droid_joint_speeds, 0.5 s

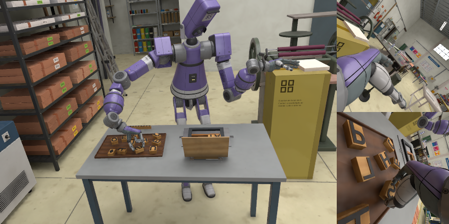R joints 65 66 -69 59 136 -69 -152, 441 -414 35, 43 17 -89, -35 94 0, 28, tips 15 17 124, 15 75 126, 6 44 71, -10 41 63. L joints 35 7 20 132 119 80 -68, 390 509 387, 71 69 -14, 69 -72 -6, 96, tips 15 12 123, 21 -106 124, 4 -106 125, -13 -107 122. Torso joints 465. Base. Camera 1723 -324 820, -91 7 -42, 12 99 -9

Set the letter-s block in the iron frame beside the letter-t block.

[-0.02, 0.34, 0.07, 0.64, 0.01, 0.40, 0.51, 0.86, -0.002, 0.000, 0.000, 0.000, 0.000, 0.000, 0.000, 0.000, -0.009, 0.000, 0.002, -0.008, 0.00, 0.00, 0.00, 0.00, 0.00, 0.00, 0.00, 0.00, 0.000, 0.000, 0.000, 0.000, 0.000, 0.000, 0.000, 0.000, 0.000, 0.000, 0.000, 0.000, 0.000, 0.000, 0.000, 0.000]
